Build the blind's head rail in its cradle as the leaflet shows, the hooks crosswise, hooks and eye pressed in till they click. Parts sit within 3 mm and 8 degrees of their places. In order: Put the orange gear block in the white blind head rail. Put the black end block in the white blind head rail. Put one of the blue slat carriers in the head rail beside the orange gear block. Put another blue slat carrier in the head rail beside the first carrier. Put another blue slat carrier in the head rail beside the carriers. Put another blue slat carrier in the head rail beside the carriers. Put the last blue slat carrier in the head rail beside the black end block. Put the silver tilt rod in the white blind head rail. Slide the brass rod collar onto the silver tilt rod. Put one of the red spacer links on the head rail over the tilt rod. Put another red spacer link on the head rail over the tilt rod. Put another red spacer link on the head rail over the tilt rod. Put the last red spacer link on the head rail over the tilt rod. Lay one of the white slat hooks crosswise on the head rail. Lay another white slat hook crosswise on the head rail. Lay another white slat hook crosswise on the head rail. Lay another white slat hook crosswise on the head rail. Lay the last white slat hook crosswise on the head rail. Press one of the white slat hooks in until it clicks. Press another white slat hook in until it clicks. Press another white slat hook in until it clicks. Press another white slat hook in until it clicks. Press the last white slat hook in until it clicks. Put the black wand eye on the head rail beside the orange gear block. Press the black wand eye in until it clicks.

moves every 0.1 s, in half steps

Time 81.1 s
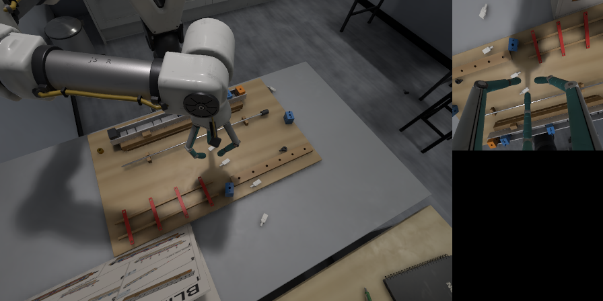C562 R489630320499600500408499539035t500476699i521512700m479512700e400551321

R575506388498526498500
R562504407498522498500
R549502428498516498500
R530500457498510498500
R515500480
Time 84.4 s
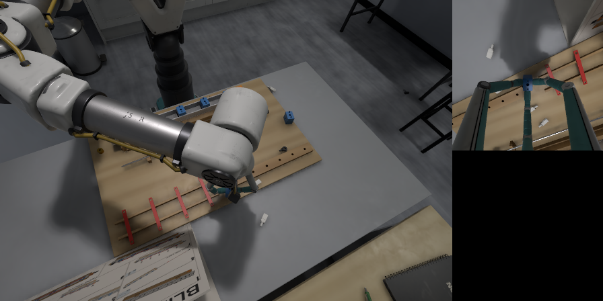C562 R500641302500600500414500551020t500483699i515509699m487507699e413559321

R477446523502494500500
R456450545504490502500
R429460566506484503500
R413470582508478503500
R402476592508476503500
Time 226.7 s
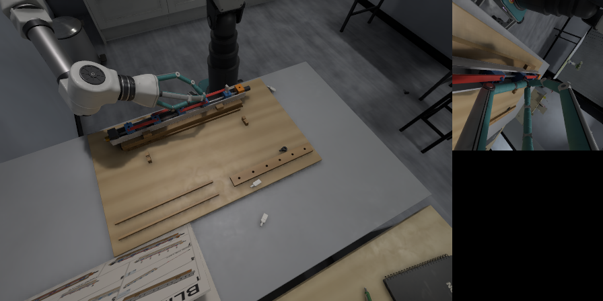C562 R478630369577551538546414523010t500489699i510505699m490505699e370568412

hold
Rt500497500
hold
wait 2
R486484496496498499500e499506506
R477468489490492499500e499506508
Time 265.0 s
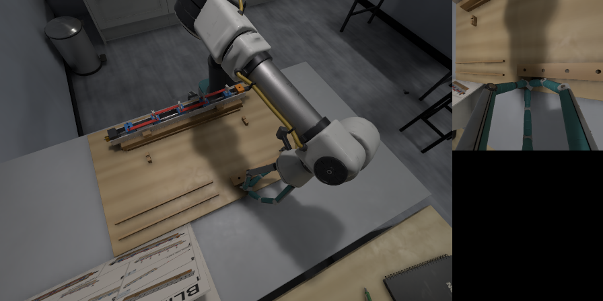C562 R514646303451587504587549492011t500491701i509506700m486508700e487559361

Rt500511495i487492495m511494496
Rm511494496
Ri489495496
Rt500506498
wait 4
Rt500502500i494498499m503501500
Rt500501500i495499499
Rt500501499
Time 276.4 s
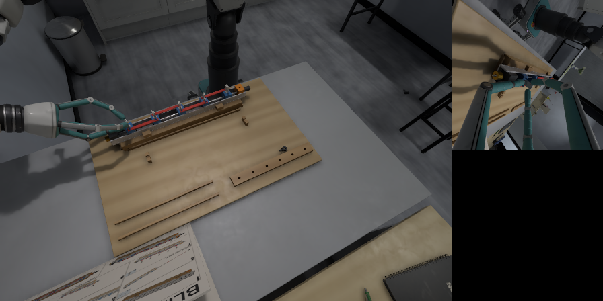C562 R424630343575556536548417528018t500485700i514508699m487508699e373567406

hold
hold
R494488497
R487482494
R479476491
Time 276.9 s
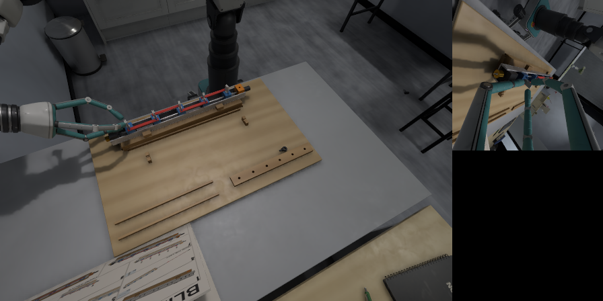C562 R423629342575556536548417528018t500485700i514508699m487508699e374567405

R479476491
R485480494
hold
hold
hold
R501496504
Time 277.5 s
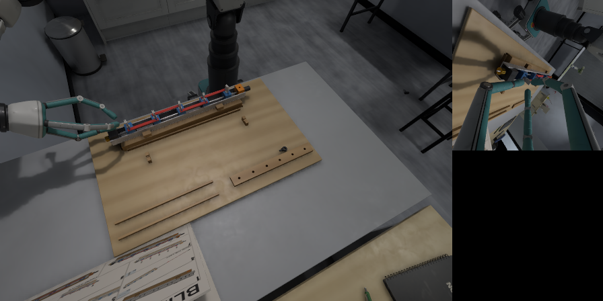C562 R420626341575556536548417528018t500485700i514508699m487508699e374567404

hold
R501496504498500500500t500503500i498499500m502498500
R503494504488492500500t500506500i496498500m504497500
R505492505474484501500
R511488507455470502500t500506500i496498500m504498500
R513484510441458505500t500506500i496498500m504498500
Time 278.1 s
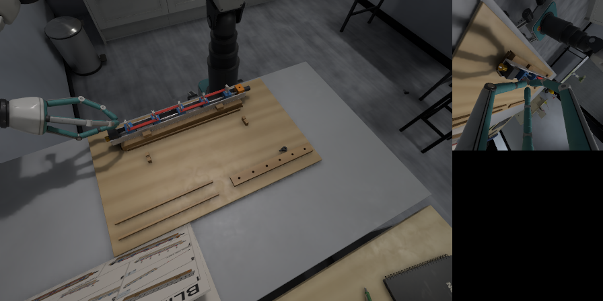C562 R421626341571561535545423545005t500493700i509505699m492505699e373567406

R515482510433448508500t500506500i496498500m504498500
R515480510430442509500i496498500m504498500
R517480510430438511500i496497500m504497500
R517480510432434512500i496497500
R517482510436432512500t500506498i495497498m506496498
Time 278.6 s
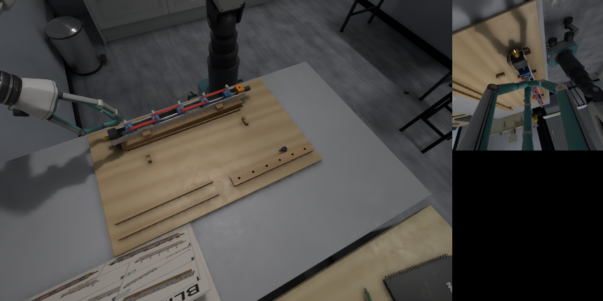C562 R423624342553580526522457588000t500495701i506503700m494503701e370565412

R517482510440428515500t500507497i494496497m507496496
R517484510443426517500m507496497
R517482510447422519500
R517484510451422520500t500506498
R519484510455420522500
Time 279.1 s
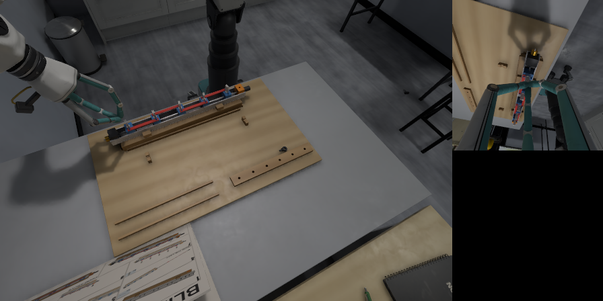C562 R424622343531594516476492597000t500496700i505504700m495504700e369564415

R519484510461418525500
R519484510464416528500
R519484510468418528500t500505498m506496497
R517486510472422527500i494497498
R515488510479434524500
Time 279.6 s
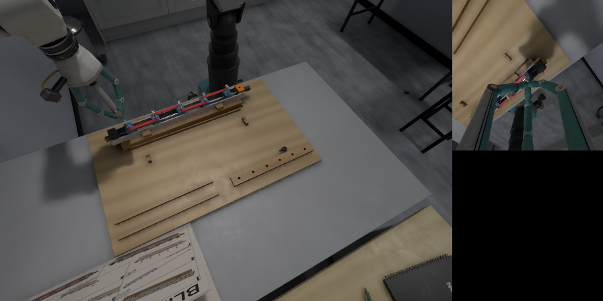C562 R426620343508600504428503570000t500496700i505504700m495504700e370563413

R511490507485448520500
R507494505492468513500
R504496502497482508500
hold
hold
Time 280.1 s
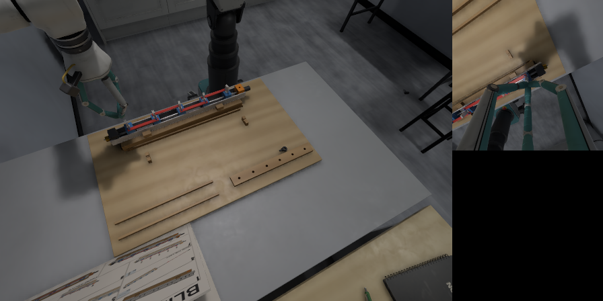C562 R427620344500600500416500555000t500496700i505504700m495504700e371563411

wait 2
R501508504500496500500
R502520502500492500500
R500526502500488500500i495497498
R500526502500488500500m506497498
R500520502
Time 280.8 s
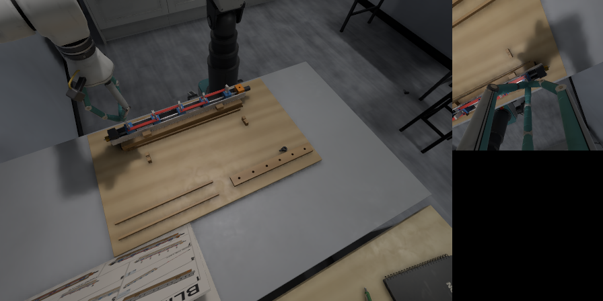C562 R426624343500600500414500550000t500496700i505504700m495504700e370563411

R502516502t500504498
hold
R502504502
R501500504500506500500
R499500504500514500500
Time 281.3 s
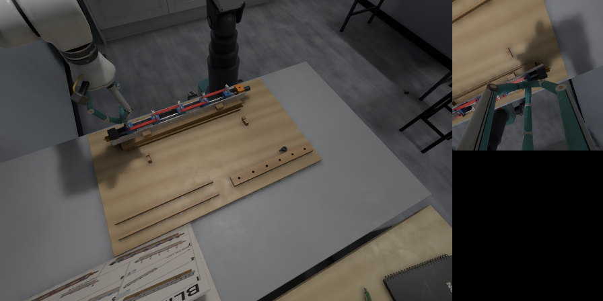C562 R426626343500600500413500549000t500496699i505504700m495504700e370563412

R500500502500518500500
R500498502500518500500
R502486502
R502474502500504500500
R502464502498498500500
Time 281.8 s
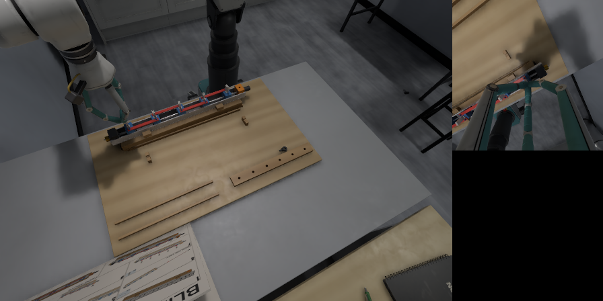C562 R426625343500600501418500557000t500496699i505504700m495504700e370563412

R501460504498496500500
R501470504
hold
hold
hold
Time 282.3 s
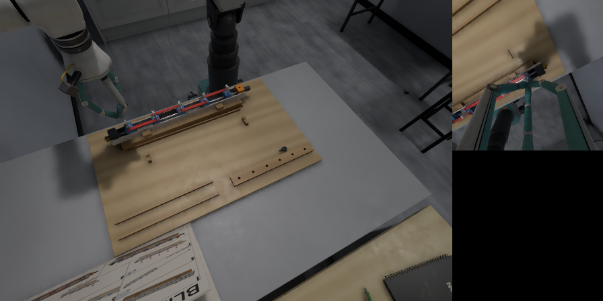C562 R426620344500600500417500556000t500496699i505504700m495504700e370563411

hold
R500508502500494500500
R500520502500488500500
R500528502500486500500
R500528502500488500500m505497497
R502522502500492500500
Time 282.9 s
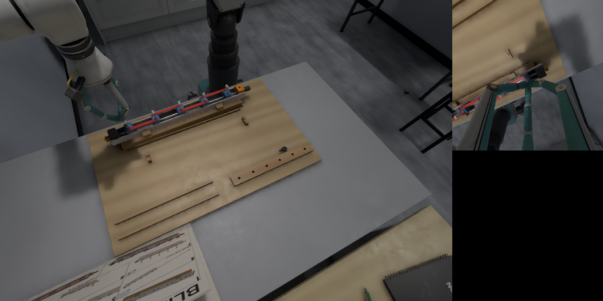C562 R426623343500600500414500550000t500496699i505504700m495504700e370563412

R502516502
R502510502
hold
R502500502500508500500
R500500502500518500500
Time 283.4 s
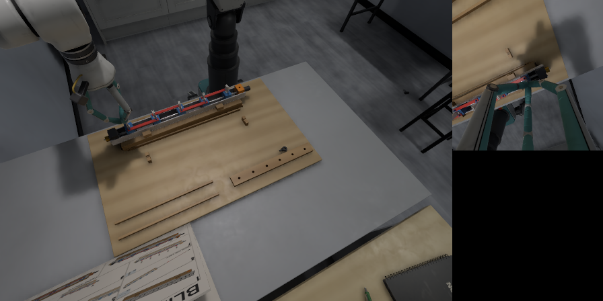C562 R426626343500600500413500549000t500496699i505504700m495504699e370563412

R500500502500524500500m506496498
R499498504500524500500t500505498i495496497
R501486504500514502500
R501472504500502502500
R502462502500492500500t500505499i494496498m506495498
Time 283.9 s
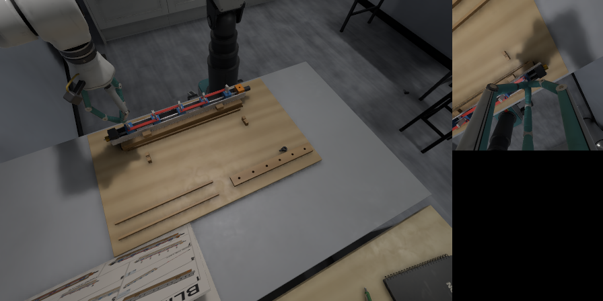C562 R426625343500600500419500559000t500496699i506504699m495504699e370563412

R502460502500490500500t500506499
R502470502500492500500
R502482502
hold
hold
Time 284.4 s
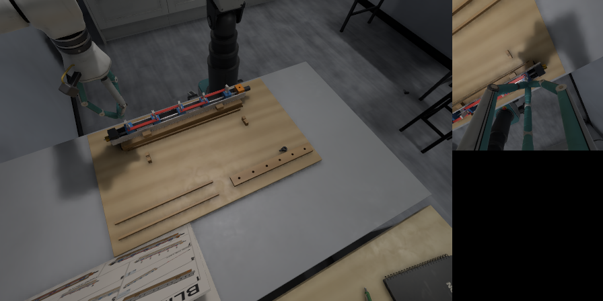C562 R426620343500600500417500555000t500496700i505504700m495504700e371563411

hold
hold
R502514502
R502532502
R502540502t500505498
R502536502
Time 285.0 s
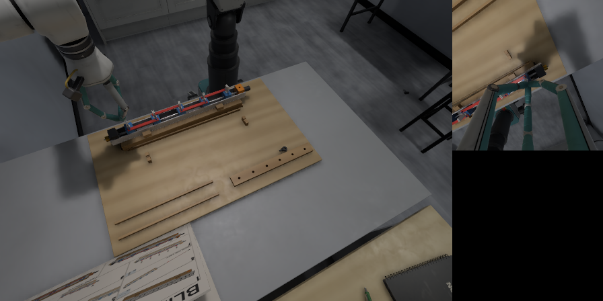C562 R426623343500600500417500555000t500496700i505504700m495504700e370563411

R502530502
R502526502m506496498
R499530504
R500536502m506495498
Rt500505499
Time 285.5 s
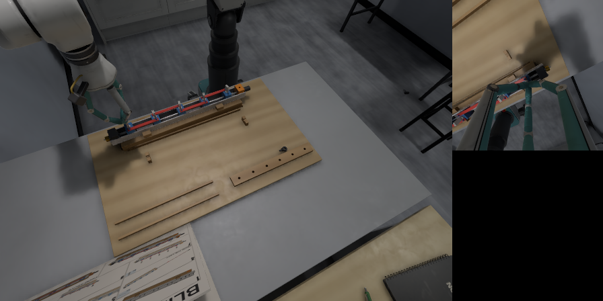C562 R427626343500600499417501555000t500498699i505505700m495505699e370563412

R498530502
R498510502
R499488504
R509466507
R526450517
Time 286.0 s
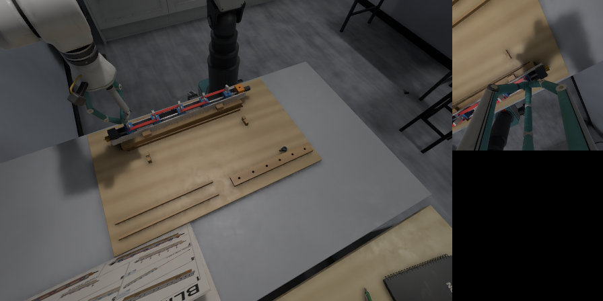C562 R427626343500600500417500555000t500497700i506504700m495505700e370563412

R558450534
R586466549
R594484552
R583494545
R555496531
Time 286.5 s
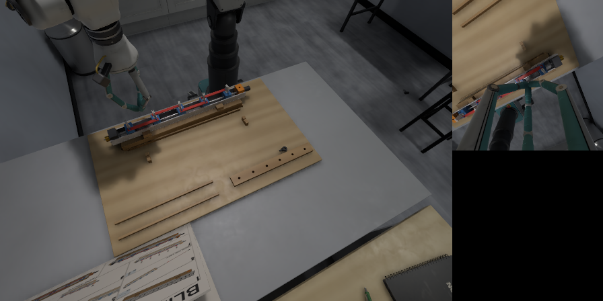C562 R440620350499600500417500555000t500496700i506504700m495504700e373562406

hold
hold
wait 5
Rt500505498
hold
R502498502
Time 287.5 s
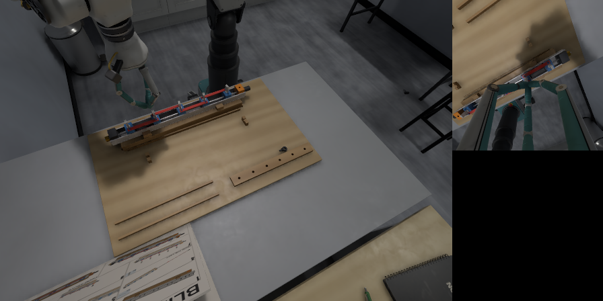C562 R444620352500600500417500555000t500496700i506504700m495504700e374562404

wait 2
R502510502500494500500
R502522502500490500500m506496498
R502530502500486500500
R502528502500488500500t500504498
R501522504i495496498
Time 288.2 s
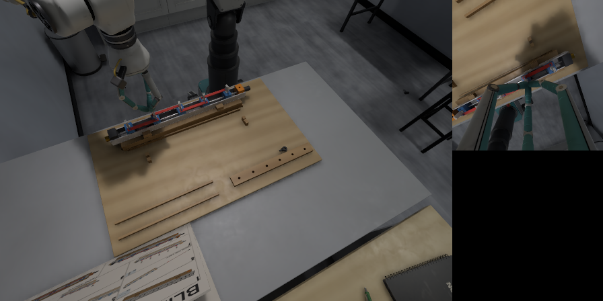C562 R444624352500600500413500550000t500496700i506504700m495504700e374563405

R501516504
R502510502498498500500
R502504502498500500500
R500502502500508500500
R500502502500518500500
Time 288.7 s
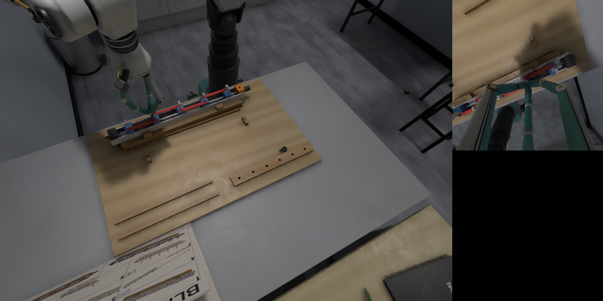C562 R444626352500600500413500549000t500496699i506504700m496504699e374563405

R500502502500524500500i494497498
R502498502500524500500t500505499m505495498
R502488502500514500500t500506499i494496498m506495498
R502474502500502500500
R502464502500492500500t500506498i494496497
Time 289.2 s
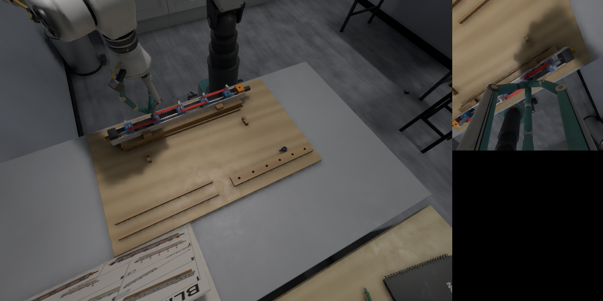C562 R444625352500600500419500559000t500496700i506504700m495504700e374563405

R501460504498490500500
R501470504500492500500
hold
hold
hold
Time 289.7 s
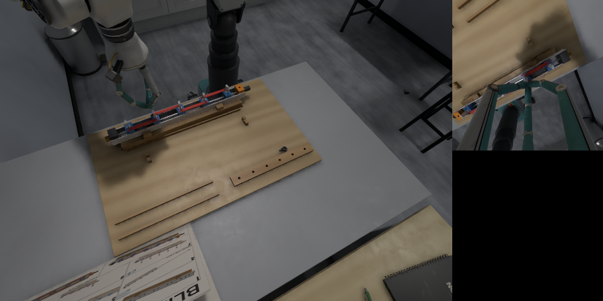C562 R444620352500600500417500555000t500496700i506504700m495504700e374562405

hold
R500514502498496500500
R500530500498494500500
R500540502
R502536502500496500500t500505498
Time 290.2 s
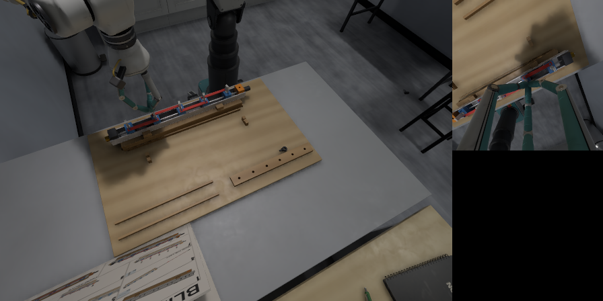C562 R444624352500600500415500553000t500496700i506504700m495504700e374563405

R502530502m506495498
R502526502
R500530502m505495498
R500536502m505495498
R498536502t500505499
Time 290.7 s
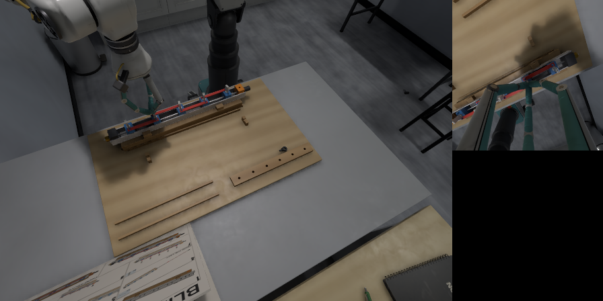C562 R445626352501600499415501553000t500498698i506505700m496506698e373563406

R498530502
R496512501
R498488504
R509468507
R526450515
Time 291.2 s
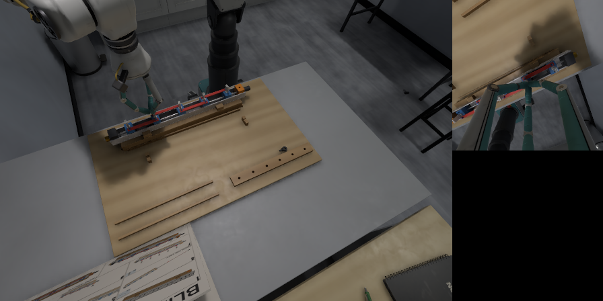C562 R445625352500600500415500552000t500496700i506504700m495505700e374563405

R558450534500502502500
R586466549500504502500
R594484552500506502500
R583494545
R555496531
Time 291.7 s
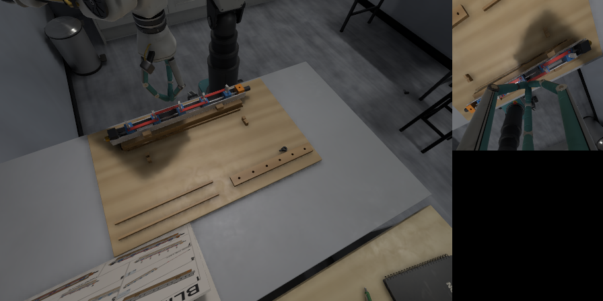C562 R459620360499600500416500555000t500496700i506504700m495505700e380563396

hold
hold
hold
hold
R502502502500506498500
R502506502500512500500
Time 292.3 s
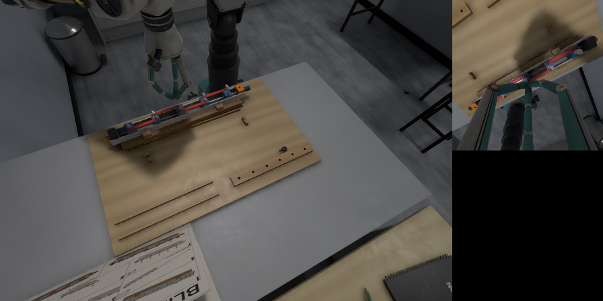C562 R462620361500600500417500556000t500496700i506504700m495505700e381564394

R501508504500518500500t500505498
R501510504500522500500
R501510504500522500500
R499512504500522500500
R501512504500522500500
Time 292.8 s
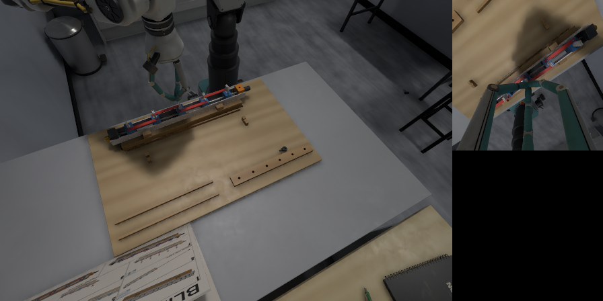C562 R462622361500600500426500567000t500496700i506504700m495505700e381564394

R501512504500522500500
R501510504498522500500m506496498
R501510504498518500500t500504498
R501510504500514500500
R501510504
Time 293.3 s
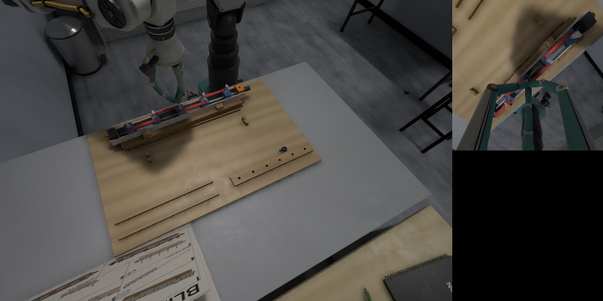C562 R462625361500600500435500576000t500496699i506504700m496505700e380564395

R502508502
R502504502500498500500m505496497
R502500502498488500500
R502500502500474500500m505496498
R502500500500458500500
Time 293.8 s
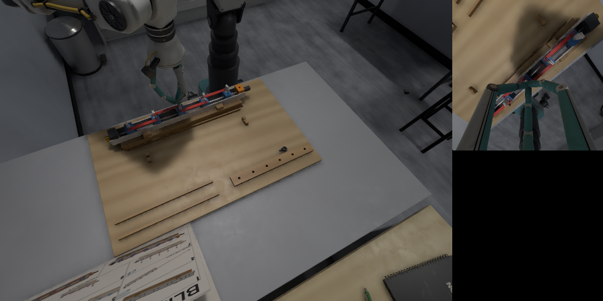C562 R462626361500600500430500572000t500496699i506504699m496505699e380564395

R502500500500448500500
R502500500500448500500t500505499
R502500500500454500500m506495498
Rt500506499
R502498502
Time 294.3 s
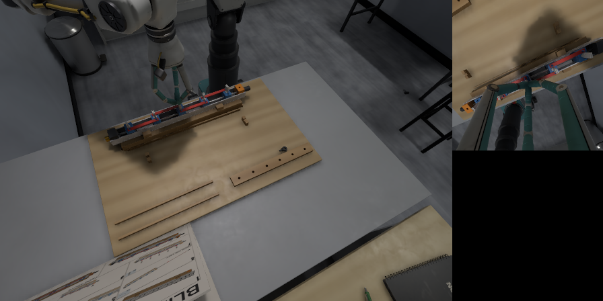C562 R462626361500600500413500549000t500497700i506504700m495505700e381565394

R500488502500498500500
R499474504500508500500t500505498
R499464504500514500500
R501460504500516500500
R501470504
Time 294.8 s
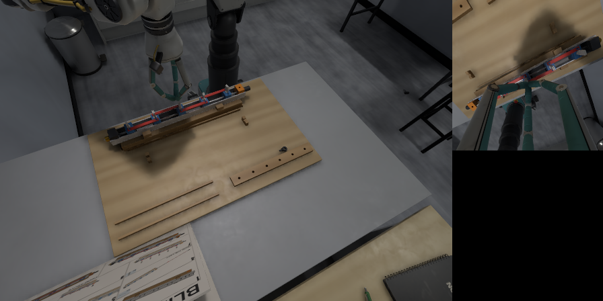C562 R462621361500600500416500554000t500496700i506504700m495505700e381564394

R502482502
hold
hold
hold
R502514502498496500500
R502532502498492500500
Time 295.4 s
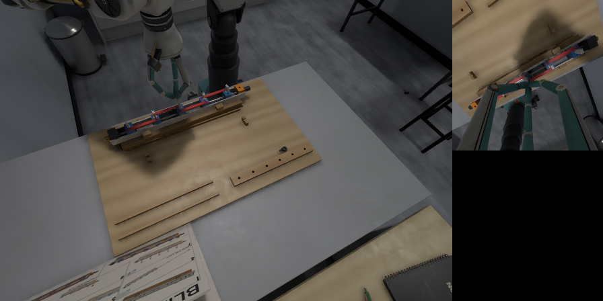C562 R462620361500600500416500555000t500496700i506504700m495505700e381564394

R500540502
R500536502
R502530502i494496498
R502526502t500505498
R502530502
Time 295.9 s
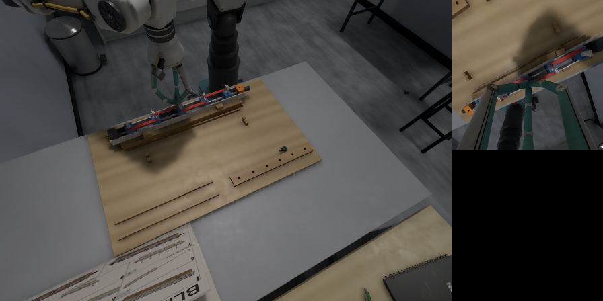C562 R462626361501600499415501552000t500497699i506504700m496505699e380565395

R500534502
R500534502502498502500
R500530502
R500510502e496492501
R499488504502500502500e502490500
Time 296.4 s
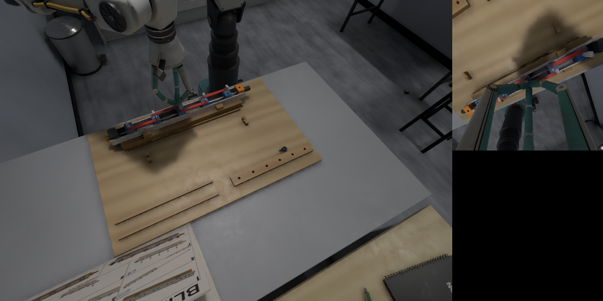C562 R462626361501600499414501551000t500498698i506505700m496506698e380565395

R509466509
R526450517500502500500
R560450534500504500500
R587466547500506500500t500506498
R594486550500506502500
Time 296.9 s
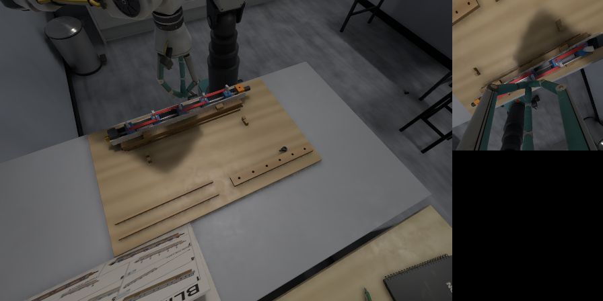C562 R469620364500600500415500553000t500496700i506504700m496504700e385563389

R583494545500506500500
R554496533500504500500
hold
hold
hold
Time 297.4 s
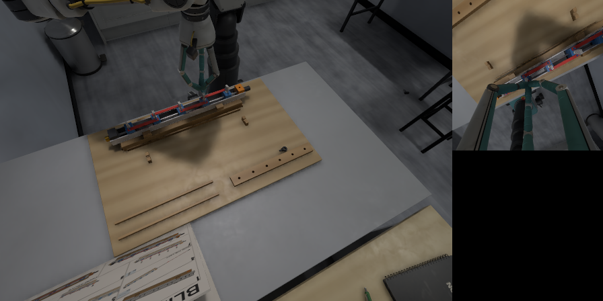C562 R479619370500600500417500555000t500496700i506504700m496505700e393564381

hold
R502504502500506500500
R502508502500512500500
R502514502500518500500t500505498
R499514504500520500500
R499516504500522500500
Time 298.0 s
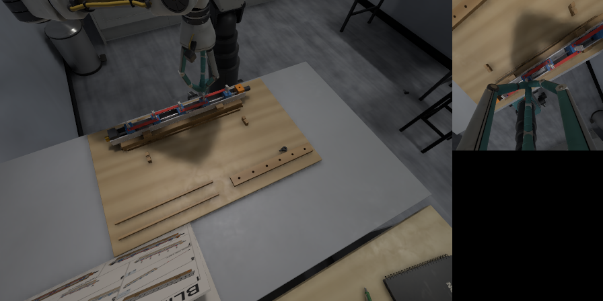C562 R479621370500600500421500561000t500496700i506504700m496504700e393565381

R499516504500522500500
R501516504498520500500
R501514504498516500500
R501512504500512500500
R501512504
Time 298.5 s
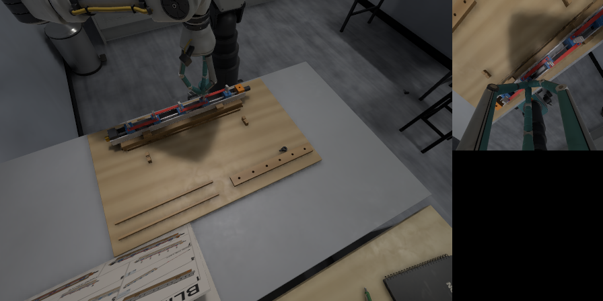C562 R479625370500600500429500571000t500496700i506504700m496504700e393565381

Rm505496497
R502504502500500500500t500504498
R502500502498490500500t500505498
R502500502498480500500m505495498
R502500502500468500500
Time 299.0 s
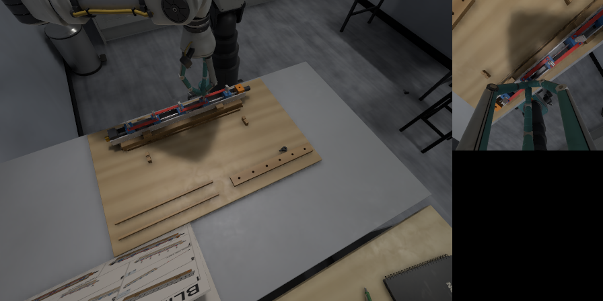C562 R479626370500600500428500569000t500496699i506504700m496505699e392566382

R502500500500460500500m506495498e498496504
R502500500500462500500
R502498500500468500500t500506499
R500486502500482500500
R500474502500496500500
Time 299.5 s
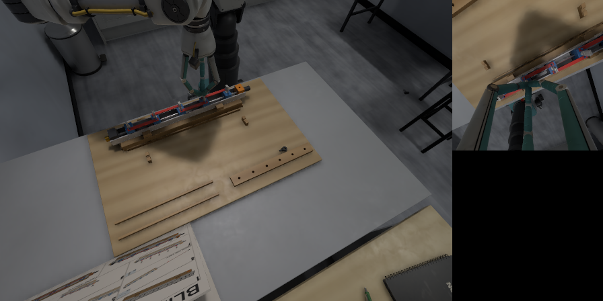C562 R479626370500600500414500552000t500496700i506504700m496505699e393565381

R502464502500506500500
R501462504500510502500
R501472504
R501482504
hold
